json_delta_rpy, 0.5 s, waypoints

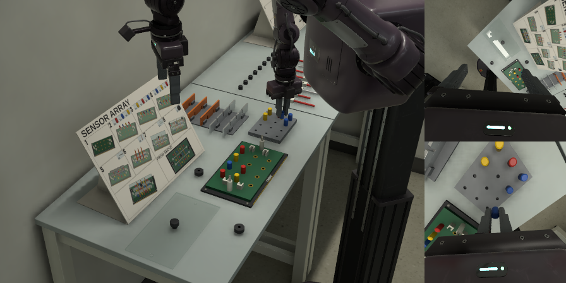R 29 -416 945, 0 0 -100, -100 -9 0, 14. L 512 -12 1336, 0 0 -100, 0 -100 0, 110. Base. Camera 764 1111 1967, -25 -79 -56, -95 30 0

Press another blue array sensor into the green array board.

{"right": {"position": {"x": 80.5, "y": 70.0, "z": 21.6}, "rotation": {"roll": 0.0, "pitch": -0.1, "yaw": -23.1}, "grip": 0.00}, "left": {"position": {"x": 0.5, "y": 0.1, "z": -0.2}}}
